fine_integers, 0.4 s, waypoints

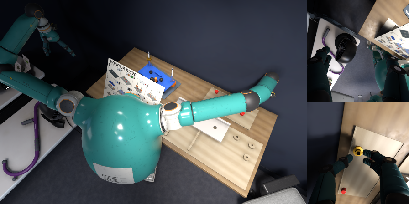R 334 -731 909, -2 0 -100, -99 14 2, 23, tips 0 -21 146, 12 20 147, -12 20 147. L 332 410 1217, -1 -1 -100, 0 -100 1, 126, tips 0 75 145, 12 -74 147, -12 -74 147. Base. Camera -335 -225 1876, 53 10 -84, 14 -99 -3
33440,-73103,90923,20501,-23581,-276,2320,0,-2058,14555,1151,1966,14700,-1152,1978,14693,33177,40984,121659,31353,-13,-124,12610,0,7514,14545,1151,-7404,14655,-1152,-7404,14655,0,0,0

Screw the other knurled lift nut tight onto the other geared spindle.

33301,-72821,87674,20501,-23571,-296,2290,0,-2055,14560,1152,1932,14690,-1151,1943,14683,33182,40977,121656,31354,-14,-127,12610,0,7514,14544,1152,-7404,14655,-1151,-7405,14655,7,2,0
